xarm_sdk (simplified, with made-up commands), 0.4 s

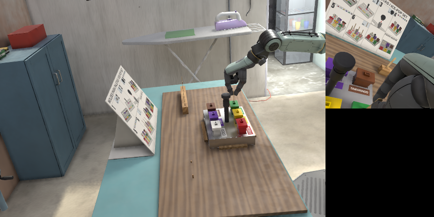R 490 235 153, 9 2 -100, 100 1 9, 0, tips 19 48 148, 22 64 150, 8 54 76, -14 52 67. Base. Camera 205 1487 724, 41 -80 -44, -91 -40 -12
arm.set_servo_cartesian([489.8, 235.3, 152.8, 175.0, -1.3, 90.6])
arm.set_gripper_position(0)
arm.move_thumb(19.2, 47.7, 147.6)
arm.move_index(22.3, 63.6, 149.6)
arm.move_middle(8.2, 54.1, 75.9)
arm.move_ring(-13.6, 51.7, 67.2)
base.move(0.0, 0.0, 0.0)

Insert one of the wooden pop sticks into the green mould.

arm.set_servo_cartesian([489.1, 235.0, 123.1, 174.8, -1.4, 90.7])
arm.move_thumb(20.4, 55.7, 145.5)
arm.move_index(23.1, 55.3, 146.5)
arm.move_middle(8.2, 53.6, 76.2)
base.move(-0.1, 0.0, 0.0)
